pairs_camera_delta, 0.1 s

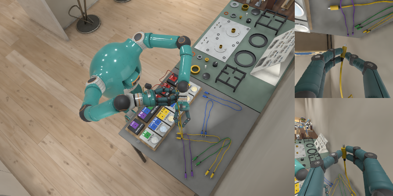R 121 -19 978, 98 -17 10, 18 65 -74, 6, tips 0 -12 145, 12 12 147, -12 12 146. L 211 166 1374, -3 100 6, 94 4 -34, 4, tips 0 10 145, 12 -10 146, -12 -10 146. Base. Camera 1475, -13 -47 -87

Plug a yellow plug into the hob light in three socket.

R: position x=-1 y=+30 z=+55 rotation rx=-21.4 ry=-0.2 rz=-2.2 grip=-6 thumb thumb_x=+0 thumb_y=+16 thumb_z=-8 index index_x=+0 index_y=-13 index_z=-5 middle middle_x=+0 middle_y=-13 middle_z=-5 | L: position x=+9 y=-44 z=-40 rotation rx=-2.9 ry=+9.7 rz=-0.3 grip=-4 thumb thumb_x=+0 thumb_y=-15 thumb_z=-7 index index_x=+0 index_y=+12 index_z=-5 middle middle_x=+0 middle_y=+11 middle_z=-4 | base forward=+0 left=+0 turn_left=+0.0
